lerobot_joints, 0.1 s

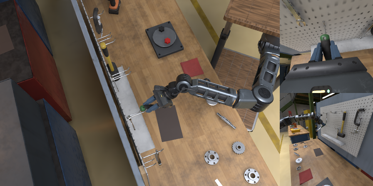R joints -5 105 82 84 110 57 -44, 915 -470 487, 57 -57 -60, -71 -71 0, 29. Torso joints 425. Camera 1337 -249 1795, -34 -20 -92, -41 91 -5
{"j1.pos": -5.3, "j2.pos": 105.0, "j3.pos": 81.7, "j4.pos": 84.2, "j5.pos": 110.1, "j6.pos": 57.3, "j7.pos": -43.8, "grip.pos": 31, "t1.pos": 424.6}

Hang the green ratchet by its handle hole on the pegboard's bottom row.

{"j1.pos": -4.5, "j2.pos": 104.3, "j3.pos": 82.3, "j4.pos": 83.0, "j5.pos": 110.5, "j6.pos": 56.8, "j7.pos": -43.4, "grip.pos": 0, "t1.pos": 424.7}
